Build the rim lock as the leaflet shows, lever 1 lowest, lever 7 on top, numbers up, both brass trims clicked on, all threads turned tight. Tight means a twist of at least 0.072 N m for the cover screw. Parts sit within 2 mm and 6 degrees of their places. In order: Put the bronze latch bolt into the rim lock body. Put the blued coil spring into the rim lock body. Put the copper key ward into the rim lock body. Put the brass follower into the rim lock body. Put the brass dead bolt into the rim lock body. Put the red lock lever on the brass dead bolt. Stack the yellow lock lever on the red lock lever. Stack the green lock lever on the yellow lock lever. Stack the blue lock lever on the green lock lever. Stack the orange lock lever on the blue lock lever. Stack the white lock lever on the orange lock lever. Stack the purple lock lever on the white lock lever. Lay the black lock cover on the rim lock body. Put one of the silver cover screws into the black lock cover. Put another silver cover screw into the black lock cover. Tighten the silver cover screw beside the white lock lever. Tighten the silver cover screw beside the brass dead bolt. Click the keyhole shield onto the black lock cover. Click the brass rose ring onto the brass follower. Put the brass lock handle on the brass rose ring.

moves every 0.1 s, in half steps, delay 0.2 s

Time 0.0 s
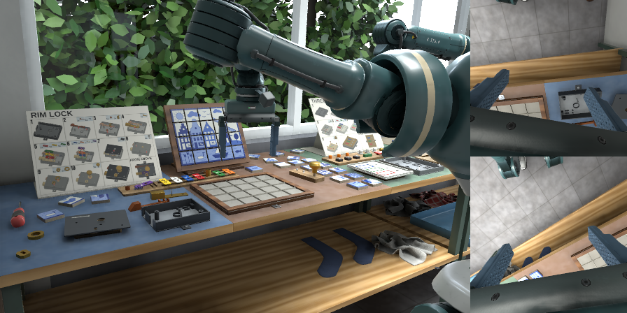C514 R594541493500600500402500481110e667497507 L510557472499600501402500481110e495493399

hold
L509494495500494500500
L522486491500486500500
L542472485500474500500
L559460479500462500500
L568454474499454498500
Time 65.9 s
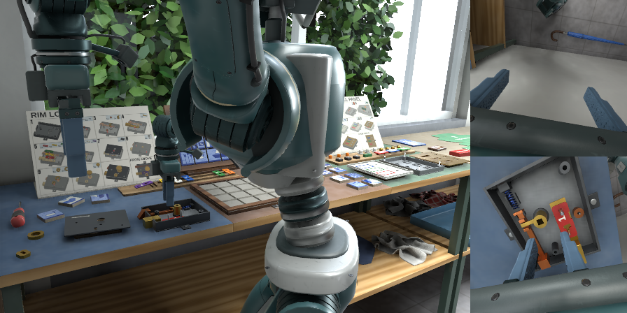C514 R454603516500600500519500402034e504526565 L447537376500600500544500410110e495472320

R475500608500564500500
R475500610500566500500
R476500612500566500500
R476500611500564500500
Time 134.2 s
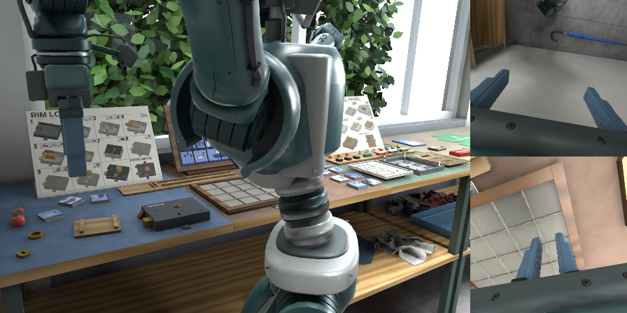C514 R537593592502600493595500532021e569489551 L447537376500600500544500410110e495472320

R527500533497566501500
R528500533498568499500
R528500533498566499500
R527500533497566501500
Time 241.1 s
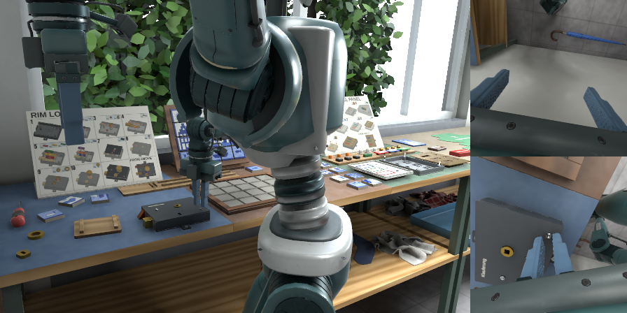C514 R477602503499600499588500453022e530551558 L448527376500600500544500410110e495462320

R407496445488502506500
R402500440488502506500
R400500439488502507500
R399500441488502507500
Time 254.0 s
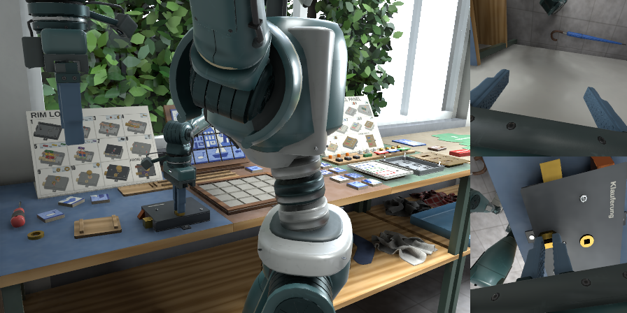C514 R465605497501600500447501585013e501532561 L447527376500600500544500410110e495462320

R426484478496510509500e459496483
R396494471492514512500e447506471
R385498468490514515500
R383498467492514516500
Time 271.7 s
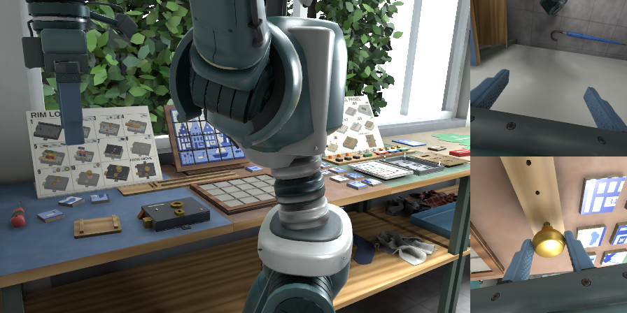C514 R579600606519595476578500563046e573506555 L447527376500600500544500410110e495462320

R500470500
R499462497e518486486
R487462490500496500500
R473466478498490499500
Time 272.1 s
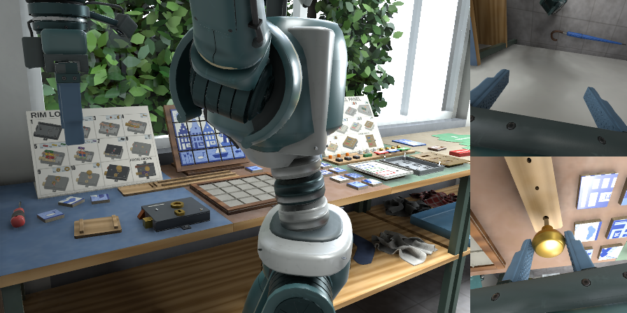C514 R579594606519595476578500563046e576503553 L447527376500600500544500410110e495462320

R448478460498480499500
R424492442500472500500
R411498431500470500500
R408498428500468500500e503482493
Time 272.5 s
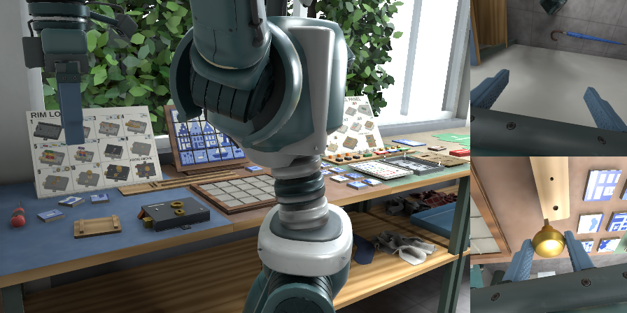C514 R570589599522595478570500571046e579496549 L447527376500600500544500410110e495462320

R405500429499466502500e498492499
R405500429497466501500e489496508
R405500429498468499500e478502518
R404500428500468500500e474508523
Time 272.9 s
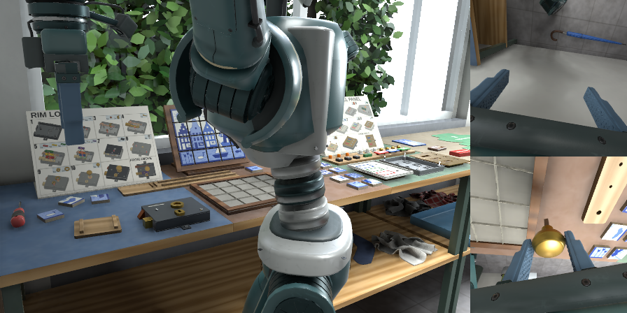C514 R547588582527595485548500588046e579493549 L447527376500600500544500410110e495462320

R404500428500468500500e467516528
R405500429498468499500e457524535
R404500428497466501500
R404500428499466502500
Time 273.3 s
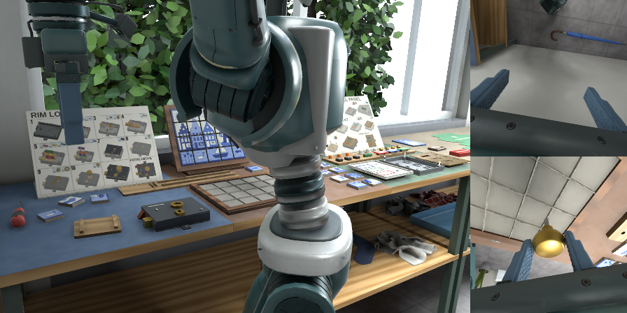C514 R526589567530595492525500597046e571496556 L448527376500600500544500410110e495462320

R407500430500468500500
R405500429500468500500
R403500430500466500500
R401500429498466499500
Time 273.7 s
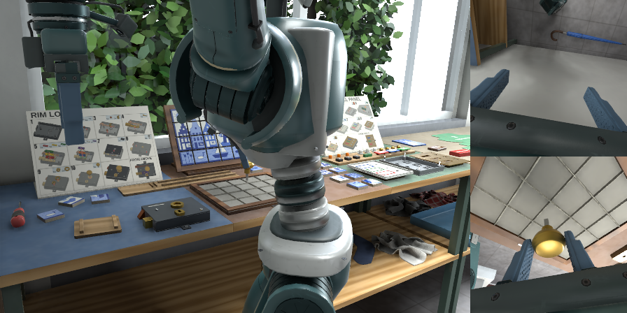C514 R507589553531595499503500600046e555505565 L448527376500600500544500410110e495462320

R402500427498468499500
R404500428500468500500e374550504
R405498429500466500500e373538493
R404498428499466502500e373536479
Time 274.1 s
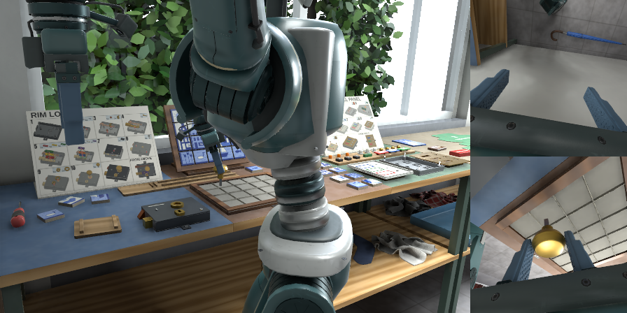C514 R486589538531595506478501597046e529518569 L447527376500600500544500410110e495462320

R408500432499468502500
R415500437500472500500
R438506453500480500500
R461510470500486500500
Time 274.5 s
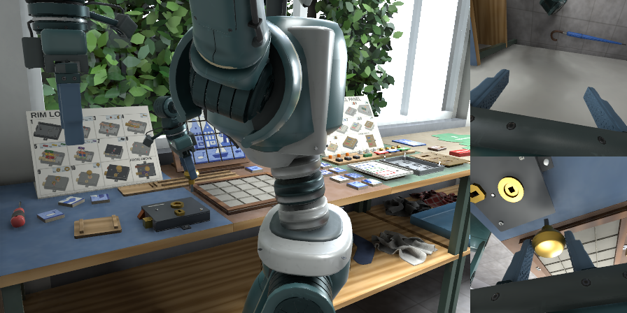C514 R465589523528595514454501589046e503525564 L447527376500600500544500410110e495462320

R482508487
R494502495
R500500500499500502500
hold
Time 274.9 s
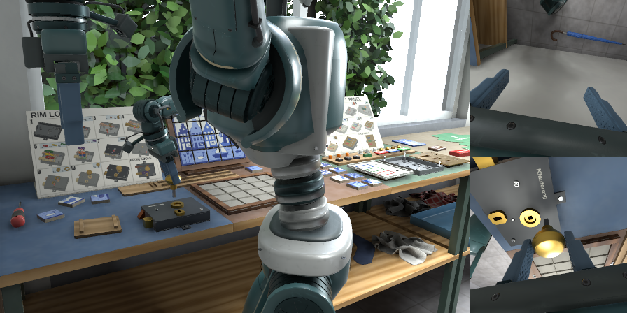C514 R457590518527595516447501585046e496527560 L447527376500600500544500410110e495462320

hold
R507500490
R511502481
R516504476502502501500
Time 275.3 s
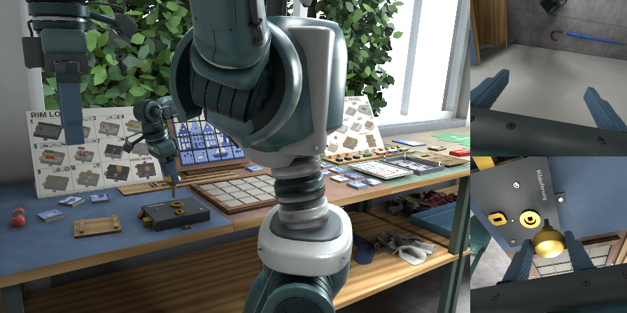C514 R458590517526595516447500585046e496527560 L447527376500600500544500410110e495462320

R516504476
R514506480499502502500
R509508486
R505508494
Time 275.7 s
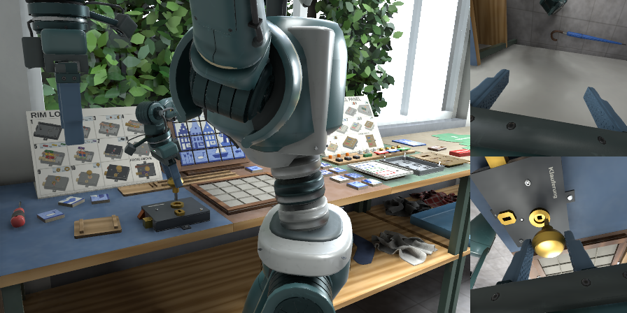C514 R461591512526595517447499585046e495529560 L447527376500600500544500410110e495462320

R501508498
hold
hold
hold
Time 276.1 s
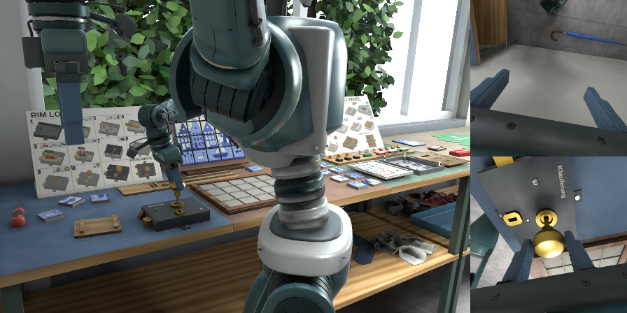C514 R462593511526595516448500585046e495530559 L447527376500600500544500410110e495462320

R499506497
R499510497
hold
hold
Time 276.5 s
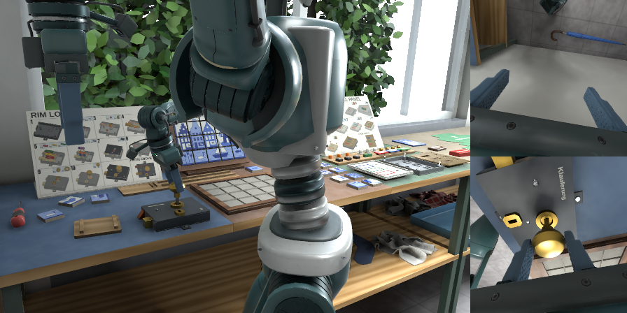C514 R461594511525595516448500585046e495530559 L447527376500600500544500410110e495462320

R500500500
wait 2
R500504500
R499512502500498500500
R499518502
R500518500
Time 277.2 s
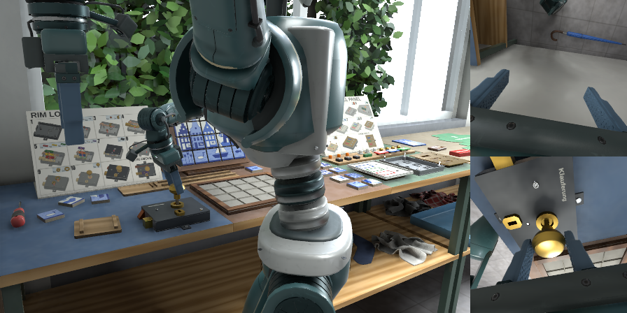C514 R461595511525595516448500585046e495531559 L447527376500600500544500410110e495462320

R500518500
R500518500
R500510500
R500502500
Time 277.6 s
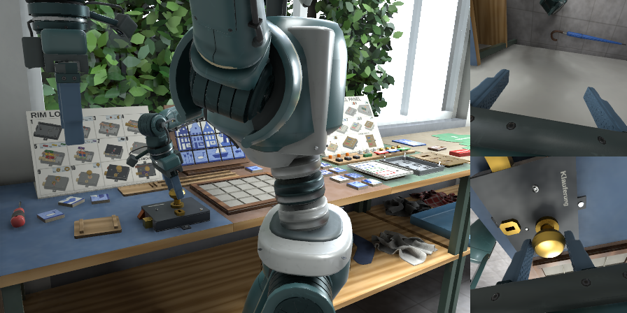C514 R461600511525595516447500585046e495533558 L447527376500600500544500410110e495462320

hold
hold
R500502500500500500510
R500502500500500500505
hold
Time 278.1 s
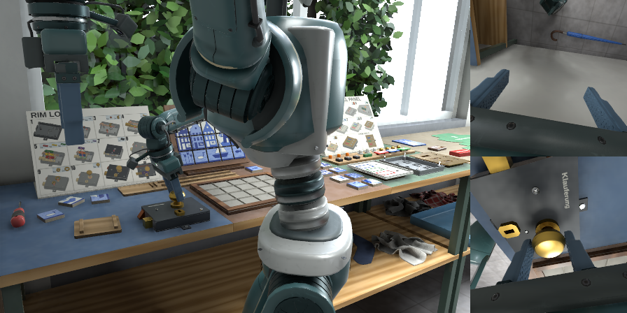C514 R461600511525595516447500585052e495533558 L447527376500600500544500410110e495462320

hold
hold
hold
R500484500500500500511
R500468500
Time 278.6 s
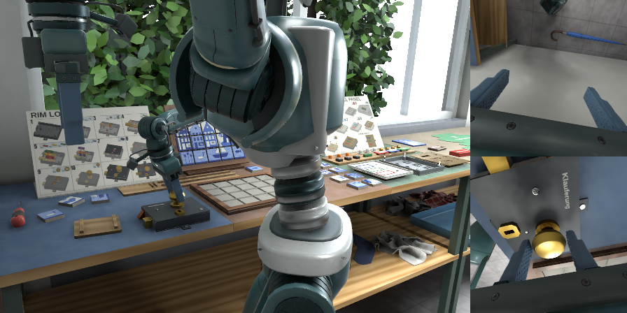C514 R461601511525595516447500585051e495533558 L447527376500600500544500410110e495462320

R500458500
R500450500500500500514
R500436500
R500430500
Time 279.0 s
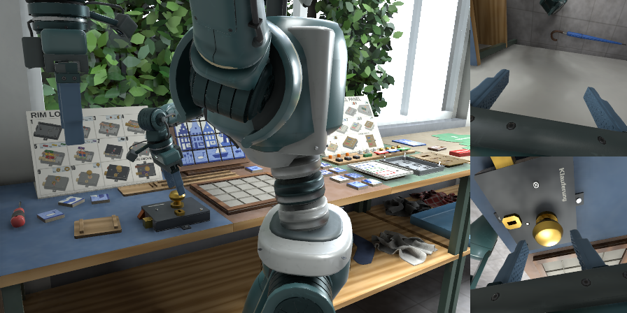C514 R461592511525595516447500585071e495529559 L447527376500600500544500410110e495462320

R500440500e493462506
R500458500e493460506
R500480500e496478503
R500494500
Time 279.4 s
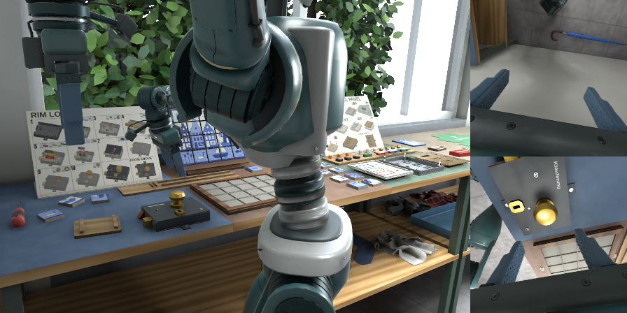C514 R461578511525595516447499585075e495522561 L447527376500600500544500410110e495462320

hold
hold
hold
hold
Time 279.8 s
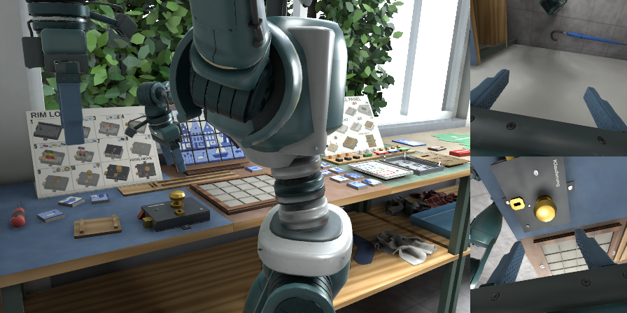C514 R461578511525595516447500585075e494521561 L447527376500600500544500410110e495462320

hold
hold
hold
hold
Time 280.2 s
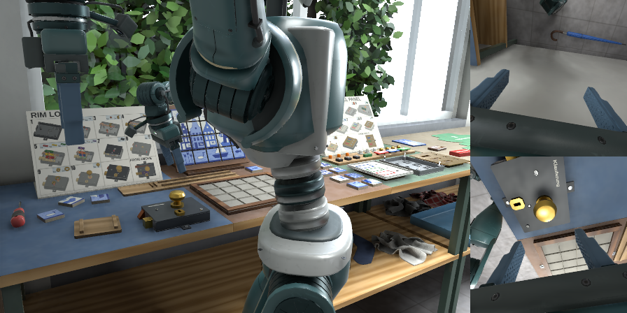C514 R461578511525595516447500585075e494521561 L447527376500600500544500410110e495462320

done
